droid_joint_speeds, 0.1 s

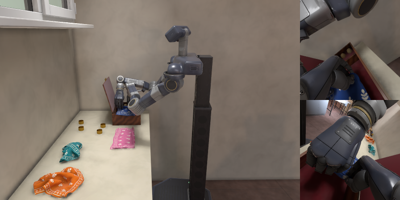R joints 38 56 -53 62 81 -98 -84, 520 -207 920, 0 1 -100, -14 99 2, 0, tips 16 34 123, 21 47 125, 5 44 124, -12 47 121, -28 49 109. L joints -15 57 -59 67 56 -64 -15, 422 -228 920, 0 0 -100, -14 99 0, 0, tips 17 -43 121, 21 -57 124, 4 -47 125, -13 -47 121, -27 -49 109. Torso joints 613. Base. Camera 63 1578 1542, 12 -95 -29, -99 -12 0

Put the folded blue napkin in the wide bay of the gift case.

[0.06, -0.03, -0.01, -0.38, -0.07, 0.05, -0.45, 1.00, 0.000, 0.000, 0.000, 0.000, 0.000, 0.000, 0.000, 0.000, 0.000, 0.000, 0.000, 0.000, 0.000, 0.000, 0.000, -0.37, 0.04, 0.05, -0.56, 0.03, 0.32, -0.14, 1.00, 0.000, 0.000, 0.000, 0.000, 0.000, 0.000, 0.000, 0.000, 0.000, 0.000, 0.000, 0.000, 0.000, 0.000, 0.000, 0.000, 0.000, 0.000, 0.00]
